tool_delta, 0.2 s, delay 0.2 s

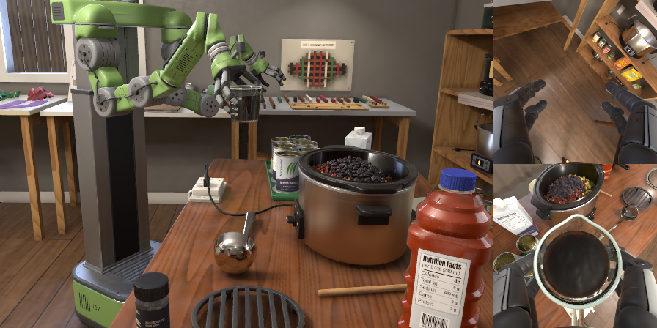R 0 167 1217, 44 77 -47, -73 0 -69, 70, tips 18 -41 146, 18 45 147, -18 46 147, -18 -40 146. L 129 206 2164, 65 70 29, 67 -35 -66, 91, tips 18 54 146, 18 -53 147, -18 -54 147, -18 54 146. Base. Camera 444, 0 26 96, 100 -1 0

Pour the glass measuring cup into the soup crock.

R501501498500500500485t500515498i500474497m500475497r500524495 L500500498 B531419551
